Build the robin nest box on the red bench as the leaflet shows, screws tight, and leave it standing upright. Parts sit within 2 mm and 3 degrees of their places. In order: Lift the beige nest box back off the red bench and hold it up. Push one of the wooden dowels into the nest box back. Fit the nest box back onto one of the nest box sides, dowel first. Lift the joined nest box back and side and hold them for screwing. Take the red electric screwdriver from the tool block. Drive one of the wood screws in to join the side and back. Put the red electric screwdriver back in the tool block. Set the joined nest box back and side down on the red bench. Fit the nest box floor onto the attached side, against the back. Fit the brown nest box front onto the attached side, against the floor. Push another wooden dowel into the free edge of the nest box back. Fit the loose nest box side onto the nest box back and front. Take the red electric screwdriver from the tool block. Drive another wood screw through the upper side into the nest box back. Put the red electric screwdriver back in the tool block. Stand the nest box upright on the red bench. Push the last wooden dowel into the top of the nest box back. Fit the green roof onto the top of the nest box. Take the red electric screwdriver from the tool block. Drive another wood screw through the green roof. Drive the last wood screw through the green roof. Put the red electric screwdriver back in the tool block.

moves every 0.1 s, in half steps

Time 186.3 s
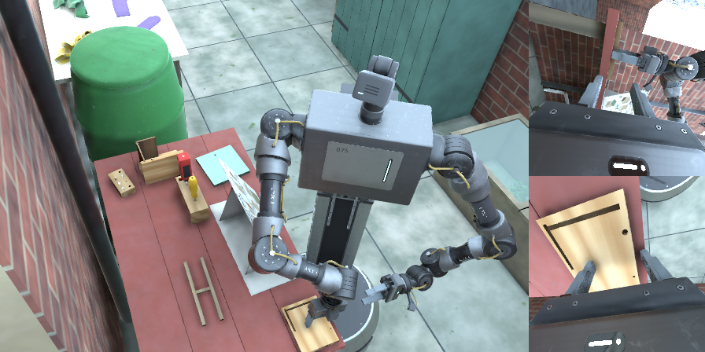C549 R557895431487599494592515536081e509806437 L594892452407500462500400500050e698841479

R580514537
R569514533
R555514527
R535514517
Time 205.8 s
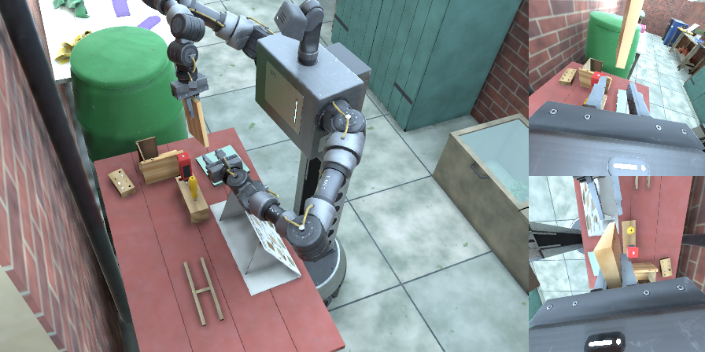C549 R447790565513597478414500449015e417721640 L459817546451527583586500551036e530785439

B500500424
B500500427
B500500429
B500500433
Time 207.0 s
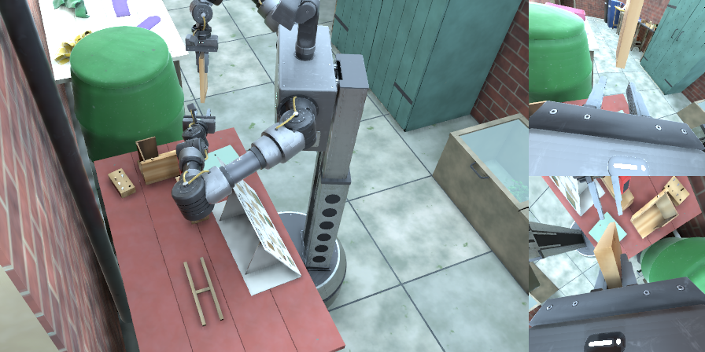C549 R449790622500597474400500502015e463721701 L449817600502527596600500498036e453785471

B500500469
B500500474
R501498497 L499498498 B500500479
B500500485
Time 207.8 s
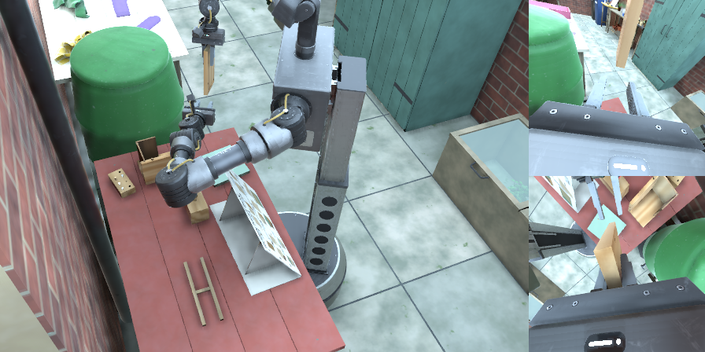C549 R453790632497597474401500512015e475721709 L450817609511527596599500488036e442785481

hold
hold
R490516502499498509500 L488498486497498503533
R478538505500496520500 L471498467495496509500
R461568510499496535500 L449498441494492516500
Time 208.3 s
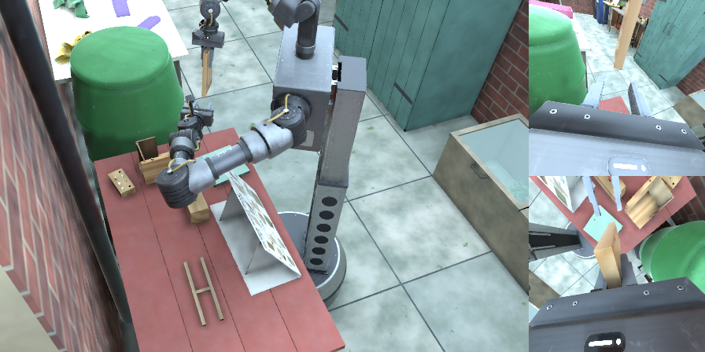C549 R451794632491596474401494510015e473723710 L448817606509529595599502489049e443783478

R445590514500494548500 L431496423491488521500
R439602515500492556500 L419494410488486524500
R436604513500490558500 L415496405488486524500e547458435
R436600503498492559500 L418506406488486524500
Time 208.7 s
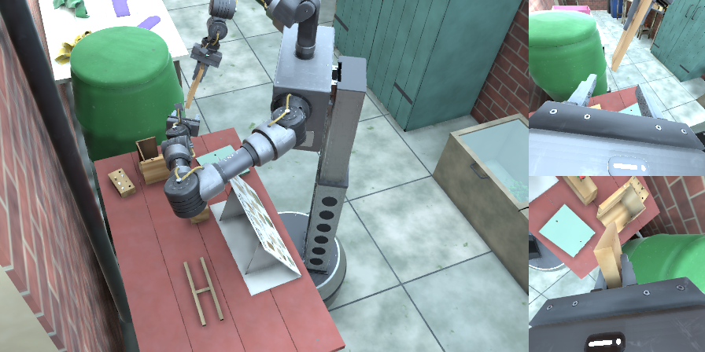C549 R439813635459587472409459505015e467740713 L433816589496536593598518498069e452776465

R439594488498492559500e465632499 L419516410488486524500
R447578466499492555500 L428530420488488522500
R453564448499492550500 L435542427489488522500
R463548446500494541500 L450542443492490518500
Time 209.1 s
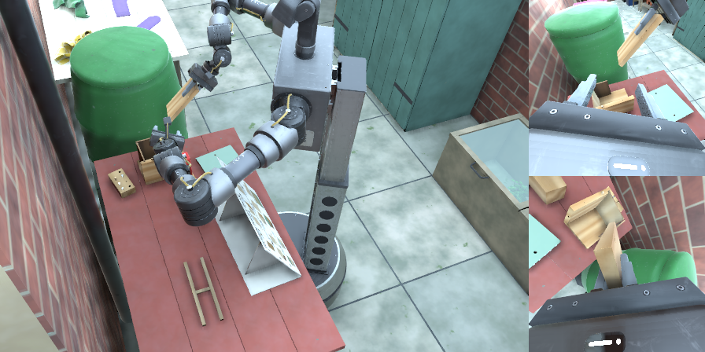C549 R427830628432566468430428501015e461768711 L417821572481541589594534504069e460774457

R474532463500496530500 L467530462494492511500
R485518474499498520500 L479518476495494509500
R489514479498498516500 L484516483496496506500
R490512476498498516500 L484516483496496506500
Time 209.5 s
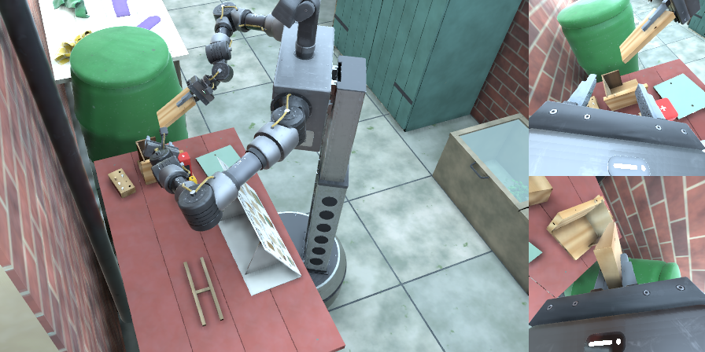C549 R423836621423554466442418499015e468794713 L412826566475542587591540507069e462776455

R488512477498498516500 L483516479498496505500
R486508482501498517500e592644488 L483516479499496507500
R483508485501498517500 L485516478496498506500
R479512481499498520500 L481518475497496508500
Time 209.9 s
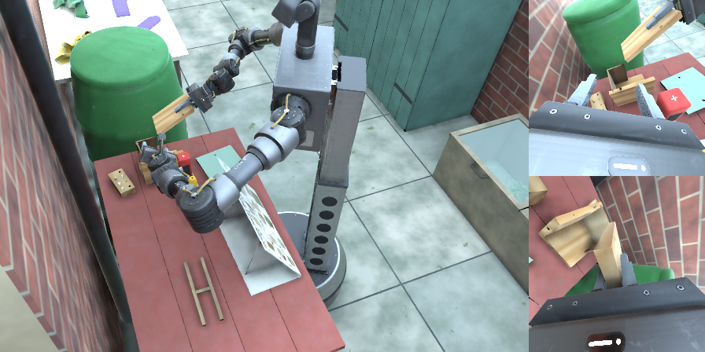C549 R421839617419547465450413498015e484821712 L408830562471543585589544508069e463777454

R473522470498498527500 L472526468496494510500
R469532461499498533500 L464534461495492513500
R466534455500498537500 L460534456493492514500
R462542440499496544500 L465532456494492511500
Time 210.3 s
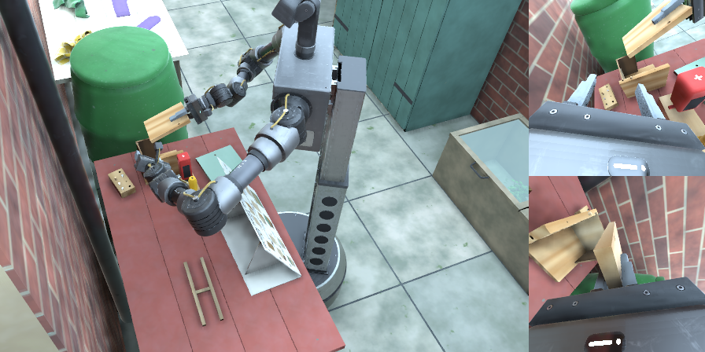C549 R415845610413530462468405498015e493839699 L401836554463543582585552510069e465779453

R458550429499494550500 L469528463496494510500
R466548434499494546500 L479518476497496508500e500500500
R476532452501496534500
R487516473500498520500
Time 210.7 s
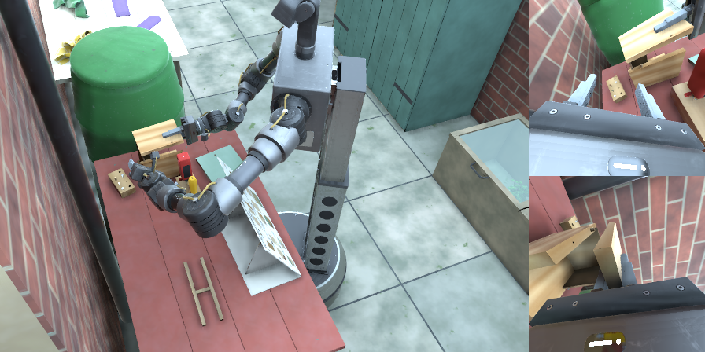C549 R408854597409504459497400497015e495847683 L397840549459543580582556512069e465780453

R495506489
hold
hold
R500498500
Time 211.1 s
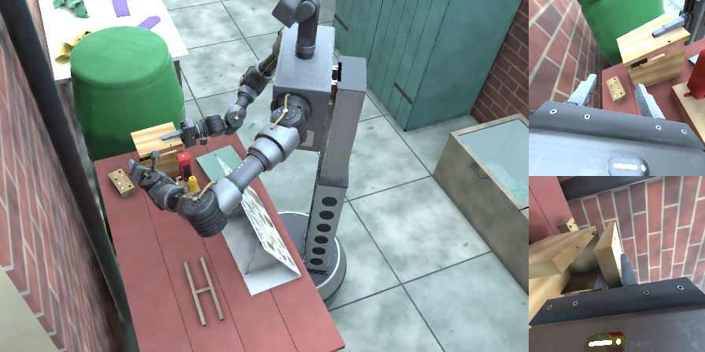C549 R407855596409500458501400498015e495848681 L397840549459543580582556512069e465780453

R500504500501500502500
R501516502
R502526504
R502526504
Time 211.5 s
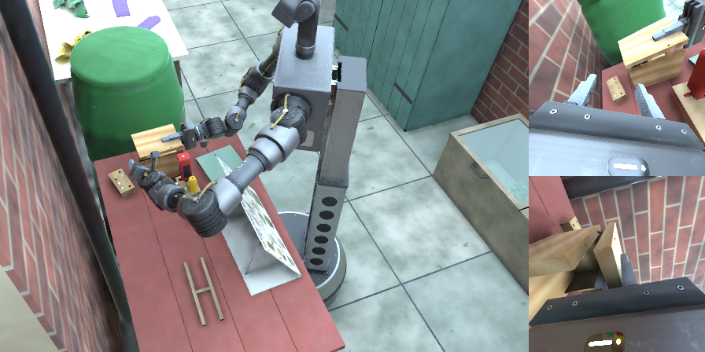C549 R407859596409500459501400497015e496848681 L397840549459543580582556512069e465780453

R501520502
hold
hold
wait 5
R501500502
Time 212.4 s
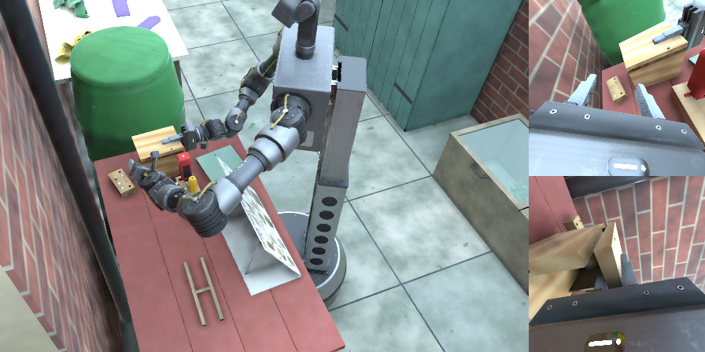C549 R407861596409500458501400497015e497849680 L397840549459543580582556512069e465780453

R501504502
R501506502
R500506500498500501500
R500506500
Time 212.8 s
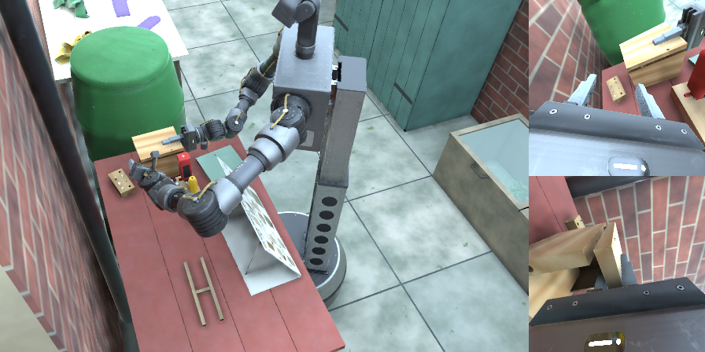C549 R407862596409500458501400498015e497849680 L397840549459543580582556512069e465780453

R500506500
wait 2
R500504500
hold
R500506500
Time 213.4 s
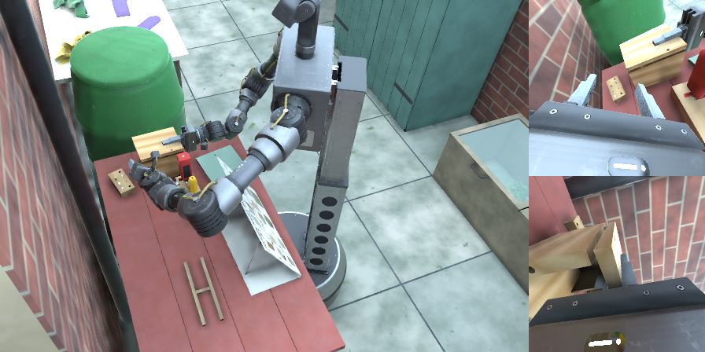C549 R407862596409498459502400499015e497849679 L397840549459543580582556512069e465780453

R500506500501500497500e494496502
Re494498502
R500506500500500496500
hold
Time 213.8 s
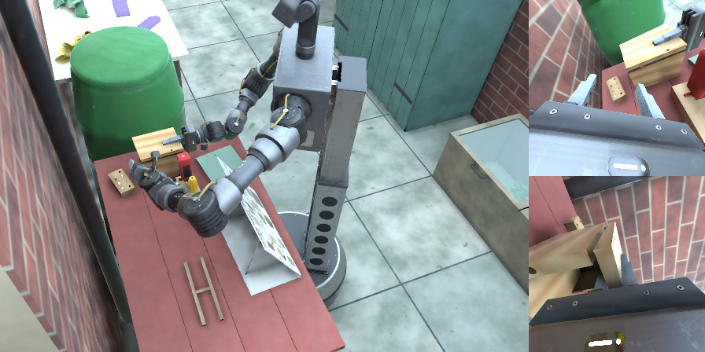C549 R407863596409498459502400501015e497849679 L397840549459543580582556512069e465780453

R500506500
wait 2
R500502500
R499496498507500497500
R499492498509500496500
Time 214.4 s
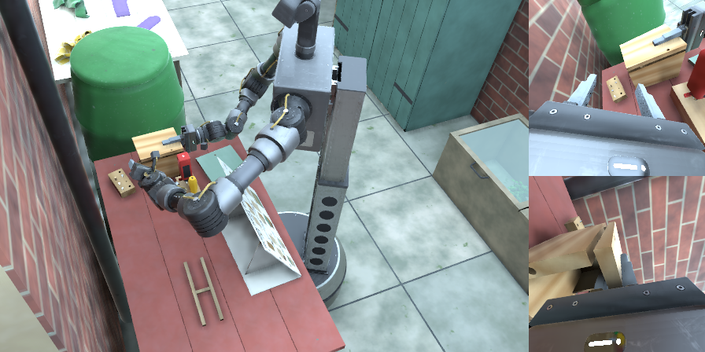C549 R407862596409499459501400500015e497849679 L397840549459543580582556512069e465780453

R499492498508500499500
R499494498
hold
hold
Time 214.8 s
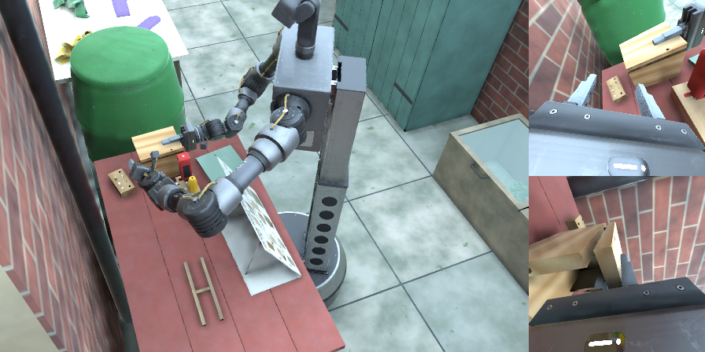C549 R407862596409502459500400496015e496849680 L397840549459543580582556512069e465780453

hold
R502498499498500501500
R504498498497500503500
R502498499497500503500
hold
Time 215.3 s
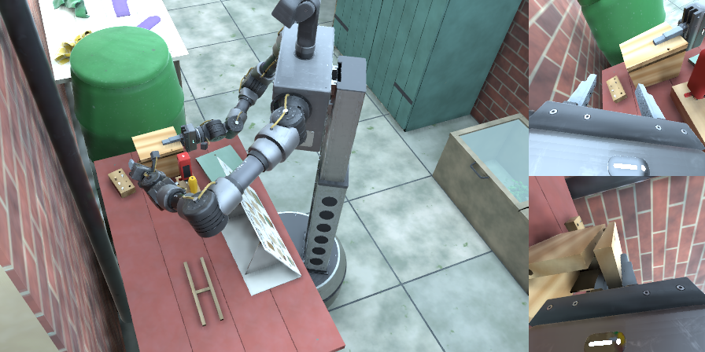C549 R407861596409500459501400498015e497849680 L397840549459543580582556512069e465780453

R501498502
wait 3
R500500500
R500502500
R502504499
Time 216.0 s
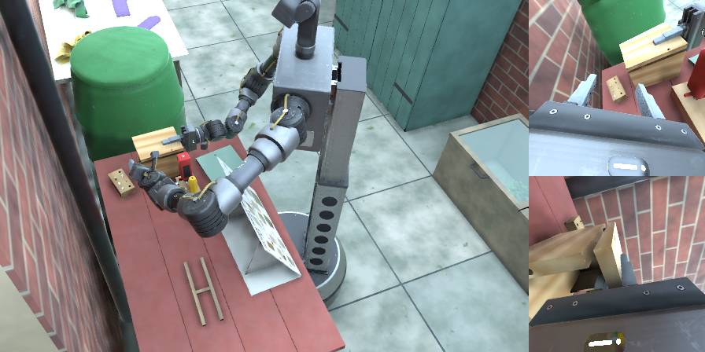C549 R407862596409500459501400498015e497849680 L397840549459543580582556512069e465780453

R503504501
R501504502
hold
R500502500
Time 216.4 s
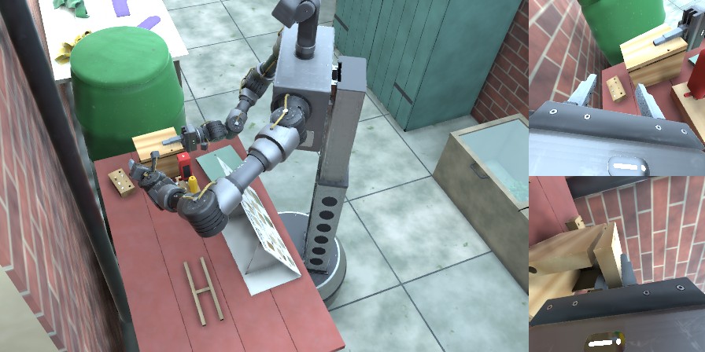C549 R408863596409500459501400498015e497849679 L397840549459543580582556512069e465780453

R500502500
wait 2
R501500502500500500500
hold
R501502502
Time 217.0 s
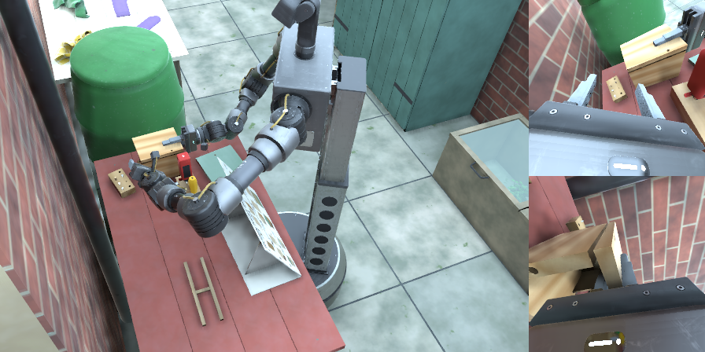C549 R407863596409500459501400499015e497849679 L397840549459543580582556512069e465780453

R501502502500500500500
R501504502499500498500
hold
R501504502499502498500
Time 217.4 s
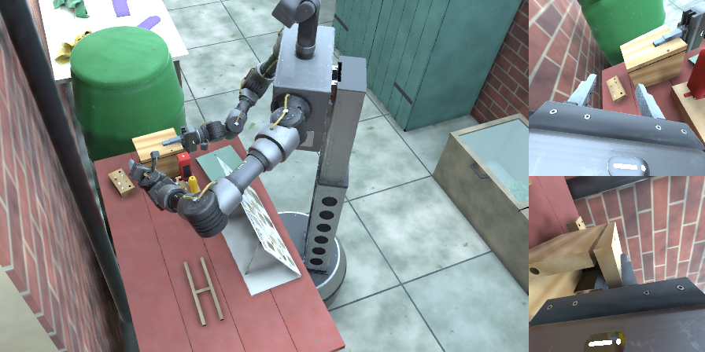C549 R407863596409500458500400500015e497849679 L397840549459543580582556512069e465780453

hold
hold
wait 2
R499504503
R498504501
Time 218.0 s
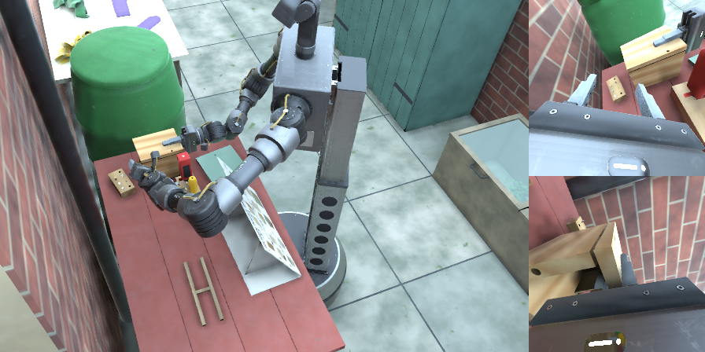C549 R407864596409499459500400501015e497850679 L397840549459543580582556512069e465780453

R498506501503500497500
R498508501505500496500
R498512501505500496500
R500514500507502495500
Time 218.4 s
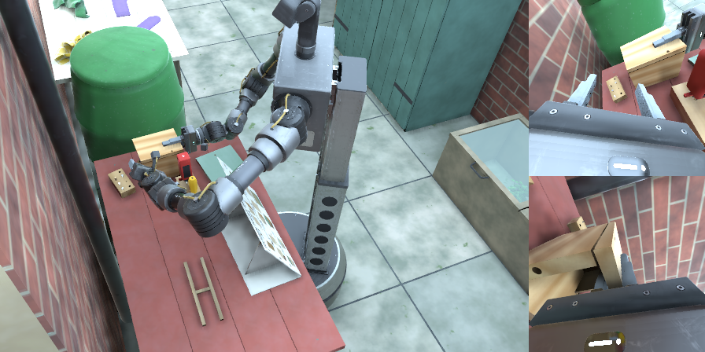C549 R407864596409500458500400501015e497849679 L397840549459543580582556512069e465780453

R500514500
R498514501
R498514501
R498514501506500493500
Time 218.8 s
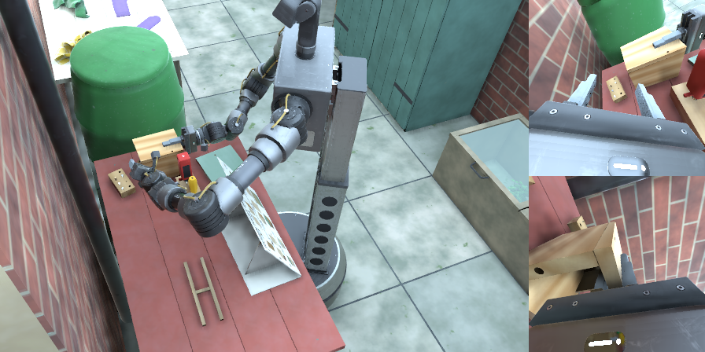C549 R407864596409500459500400500015e498850679 L398840549459543580582557512069e465780453

hold
hold
R497508499505500496500
R499506498503500497519
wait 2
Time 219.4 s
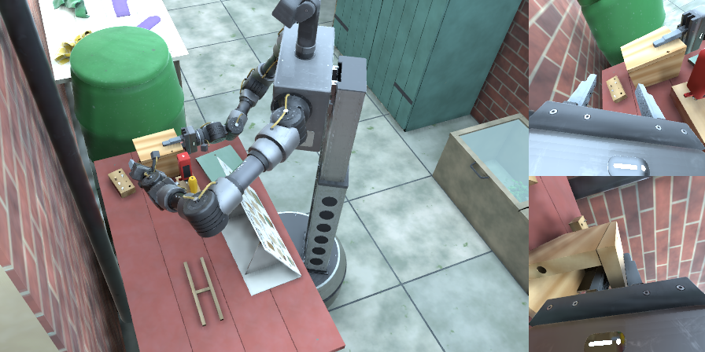C549 R407865596409501459499400500032e498850679 L397840549459543580582556512069e465780453

hold
R500496500500500500500
hold
hold
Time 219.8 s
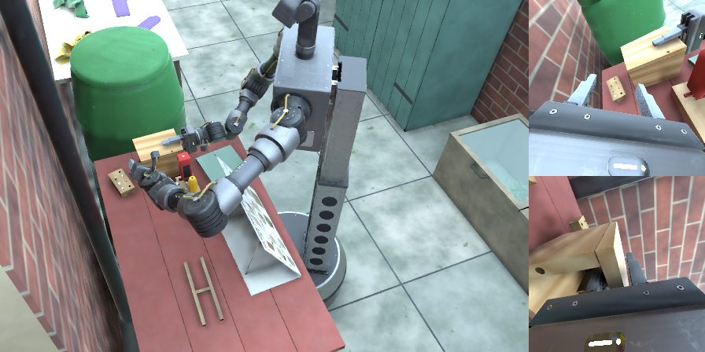C549 R407865596409501459499400500034e497850679 L397840549459543580582556512069e465780453

hold
L505486502492496492500
L513468505484488483500
L527444513471480471500
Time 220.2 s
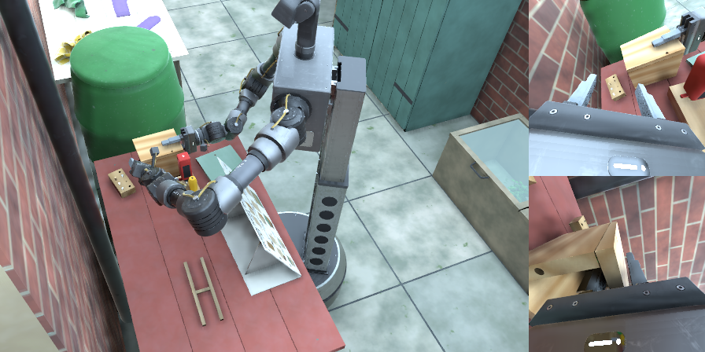C549 R407865596409501459499400499034e497850679 L398837549459549576584552512069e465777453

L542432517460474460500
L559436523452470453500
R501502502 L574456528449466450500
L588482535447466451500e404378633
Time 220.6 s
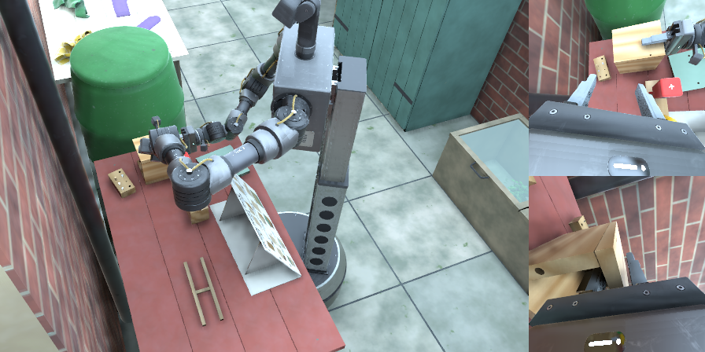C549 R407865596409501459499400500034e497850679 L410826554466580550594529518069e454757462

L600504537447466451500e407386662
L599530535447466451500
L590546530450468453500
L565548521461476464500
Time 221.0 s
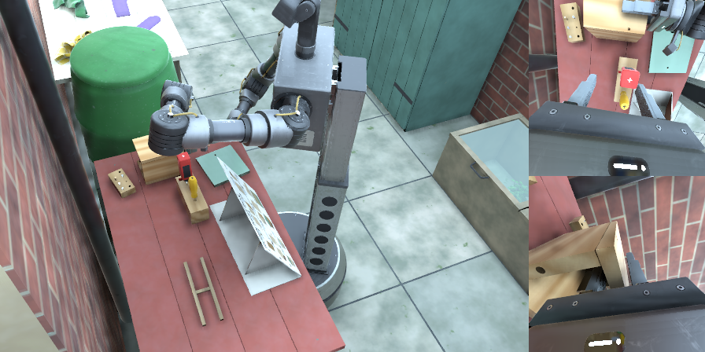C549 R407865596409501459499400500034e497850679 L429830561489599513594506534069e438741494

L541540511472484475500
L523524503486490486500
hold
L503500501499500498500
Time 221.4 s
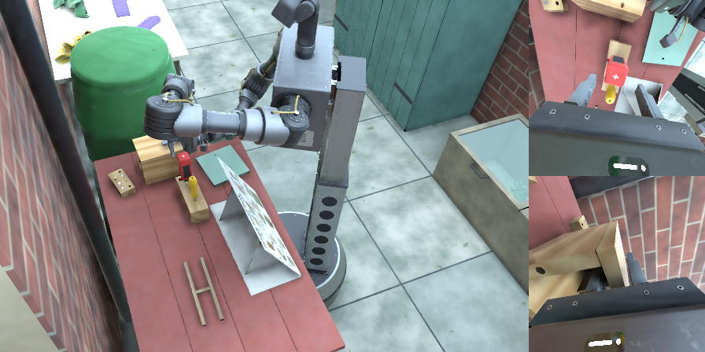C549 R407865596409501459499400500034e497850679 L434835562500600500591500541069e434742506

R501498502
hold
L498502501500492500500
L498502501500480500500
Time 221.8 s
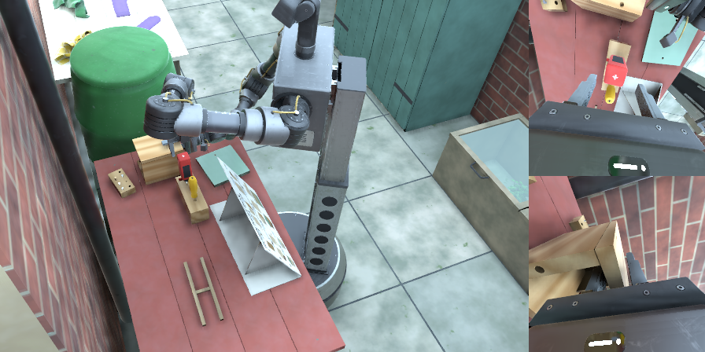C549 R407865596409501459499400500034e497849679 L434835563500600500591500542069e434743507

L500504500500460500500
R501500497 L500506500497438499500e498502505
L497508499497422499500e502486514
L496508502497416499500e501486513
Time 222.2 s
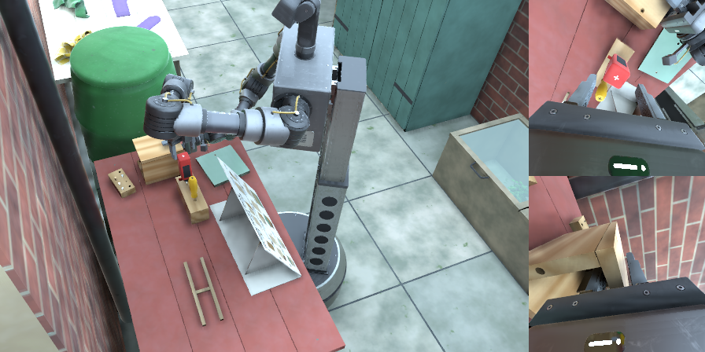C549 R407865596409501459499400500034e497850679 L434837563501600499568500574069e433742508

L496508502497414499500e499498507
L496508502497414499500
L496508502497416499500
L496508502497418499500
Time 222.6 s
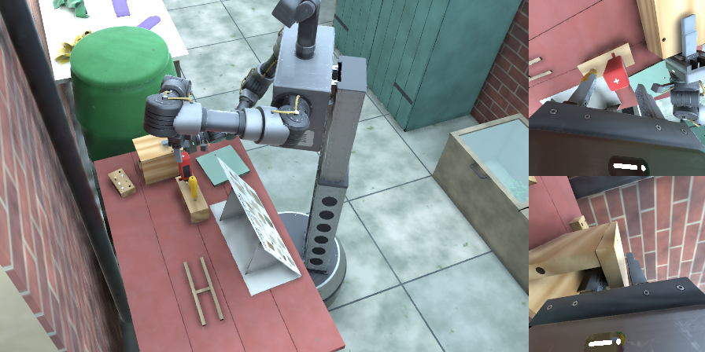C549 R407865596409501459499400500034e497849679 L433838563503600498514501599069e433743509

L496508502497428499500
L498504501497444499500
L500508500498466501500
L502518499
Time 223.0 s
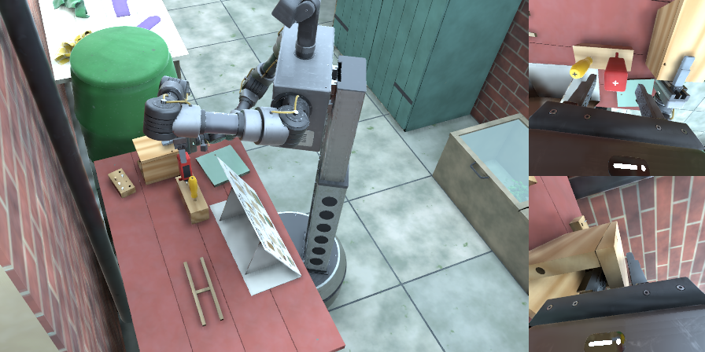C549 R407865596409501459499400500034e497849679 L432839563504600498473503596069e432746509

L502536499
L502554499
L502566499e491544510
L504570498e492546512
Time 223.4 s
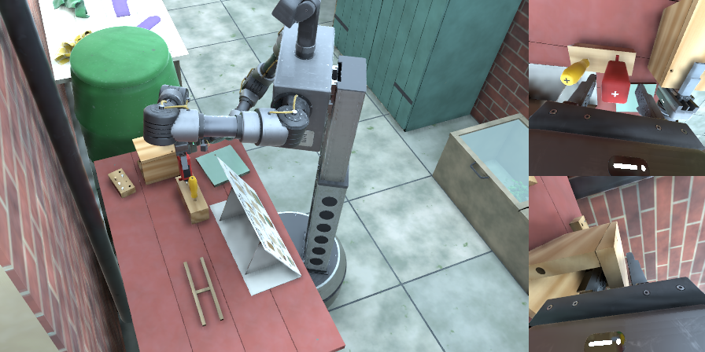C549 R407865596409501459499400500034e497850679 L433850563504600498472503596069e431753510

L504562498500500500500
L504550498
L502534499
L500518500
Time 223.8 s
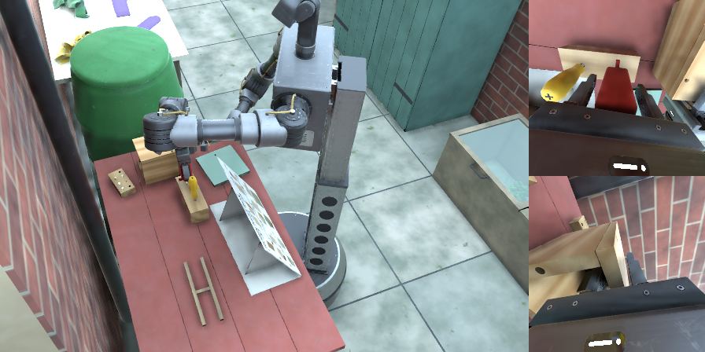C549 R407865596409501459499400500034e497849679 L433860563504600498472503596069e429761511

L500508500500500500460
L502502499500500500460
L502500499500500500460
L500500500500500500460
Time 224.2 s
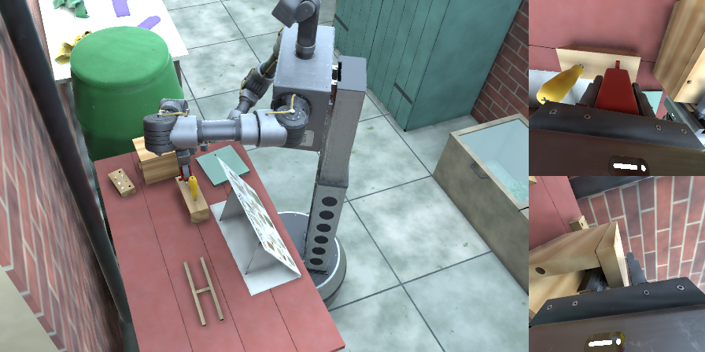C549 R407865596409501459499400500034e497849679 L433861562504600498472503596044e429762511

L501500502500500500460
L499500503500500500490
L499500503500500500490
R499500503 L499500503500500500490
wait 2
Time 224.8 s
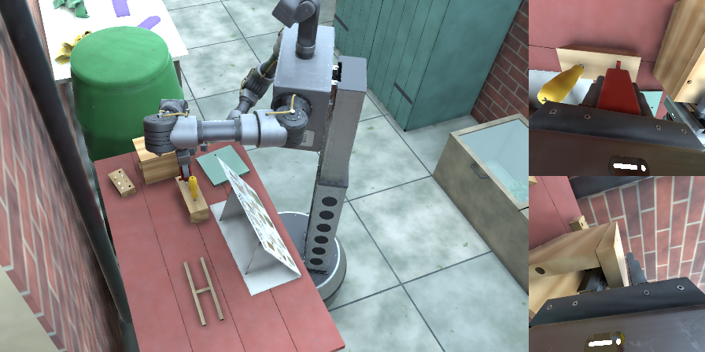C549 R407865596409501459499400500034e497849679 L433861562504600498472503596044e429762511

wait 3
L499500503500500500536
hold
R500500500 L500500500
hold
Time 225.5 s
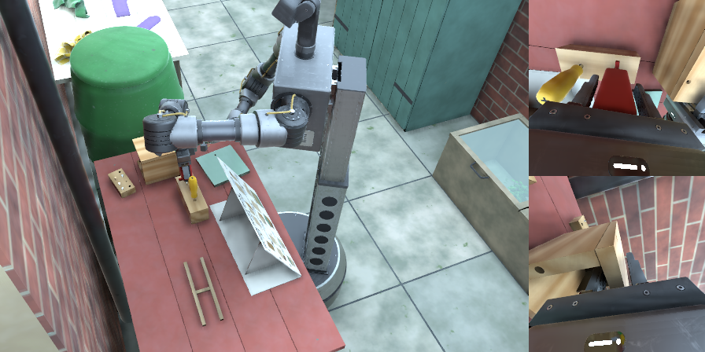C549 R407865596409501459499400500034e497849679 L433861563504600498472503596070e429762511

hold
hold
hold
hold
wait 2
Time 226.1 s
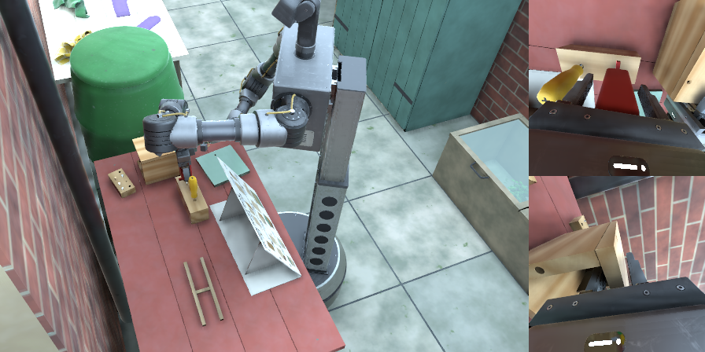C549 R407865596409501459499400500034e497849679 L433861563504600498472503596080e429762511

L500498500500504500500
L500498500500510500500
L500498500502526499500
L501498502502548499500
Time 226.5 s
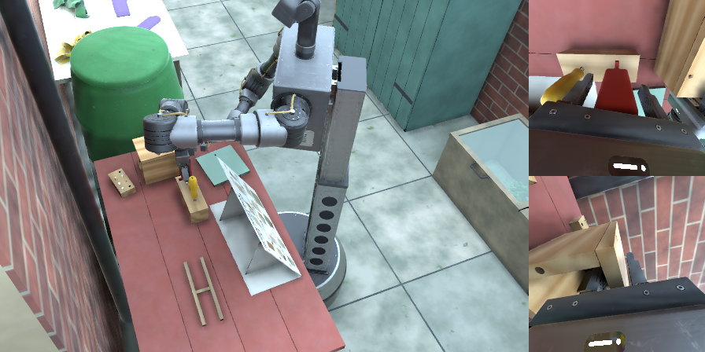C549 R407865596409501459499400500034e497849679 L433861563504600498485502599080e429762511

L500496500504564498500
L502496499504576498500e501486508
L502496499504580498500
L501496502504582498500
